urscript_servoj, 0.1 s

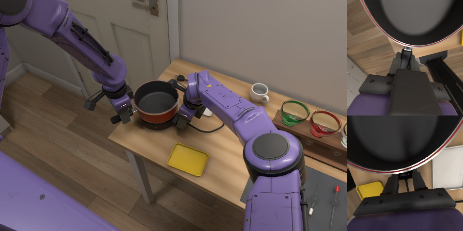R joints 86 -6 65 49 96 68 -62, 561 99 33, -1 25 -97, 100 3 0, 37. L joints 140 3 -2 115 5 -29 -23, 447 267 85, 0 0 -100, -48 -88 0, 25. Torso joints 727. Camera 108 -144 741, 51 32 -80, 50 -87 -3
servoj([1.4997, -0.1061, 1.1276, 0.8579, 1.6805, 1.1781, -1.0763]) # right
rq_move(155) # right
servoj([2.4404, 0.0513, -0.0351, 2.0051, 0.0883, -0.5012, -0.3948]) # left
rq_move(188) # left
set_torso([0.727])

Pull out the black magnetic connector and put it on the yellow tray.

servoj([1.5054, -0.0855, 1.1268, 0.8827, 1.6784, 1.1724, -1.0704]) # right
rq_move(254) # right
servoj([2.4418, 0.0520, -0.0346, 2.0068, 0.0867, -0.4991, -0.3972]) # left
rq_move(255) # left
